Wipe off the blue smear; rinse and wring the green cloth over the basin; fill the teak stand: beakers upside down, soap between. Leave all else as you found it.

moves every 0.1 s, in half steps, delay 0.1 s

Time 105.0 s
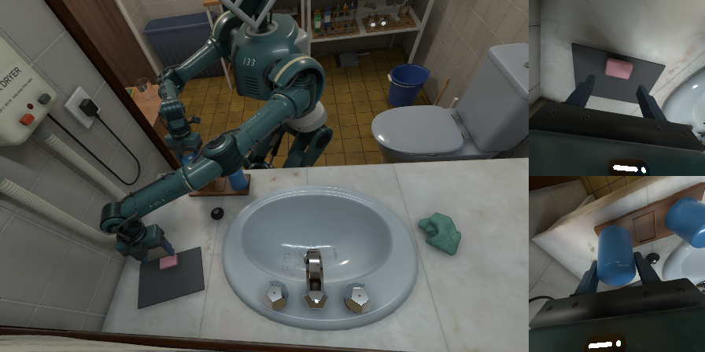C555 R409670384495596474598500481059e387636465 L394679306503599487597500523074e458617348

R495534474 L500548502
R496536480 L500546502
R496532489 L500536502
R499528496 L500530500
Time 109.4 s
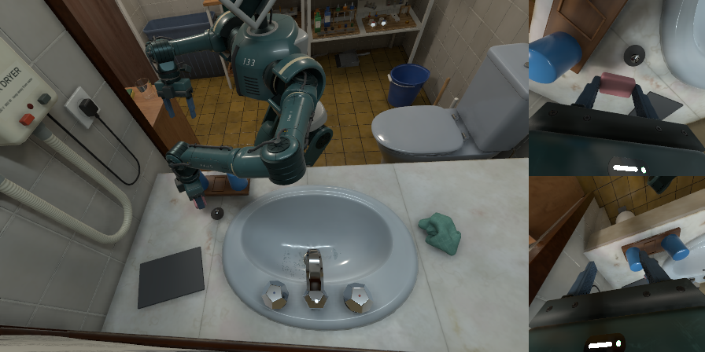C555 R404644423495596473598500481076e374619499 L420674354487599495537500407056e495605331

R500494510e501476514 L530506604500552498500
L522506583502540500500
L515504556502526500500
L507504527502512500500
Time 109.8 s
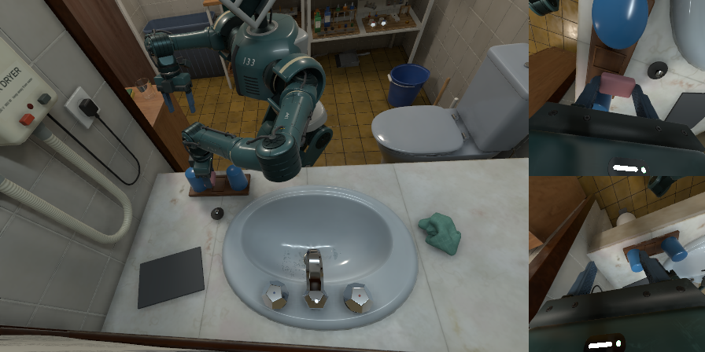C555 R404642427495596474598500481076e374615503 L426675374486599500500500400056e492603332

hold
L500500500500500500500
hold
L500500500
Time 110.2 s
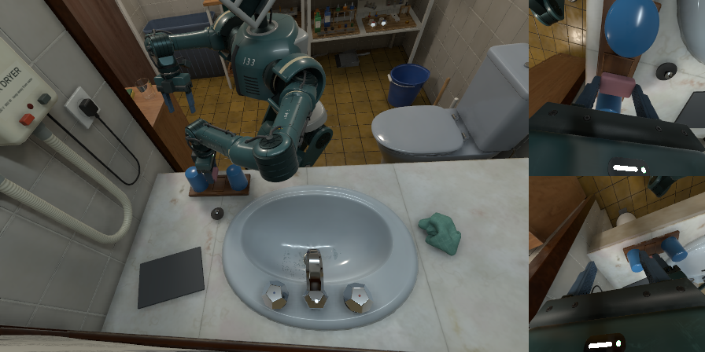C555 R404643427495596474598500481076e374615503 L427676378486599501495500400056e491603332

L500508500
L502518502
L502532502
L503544504
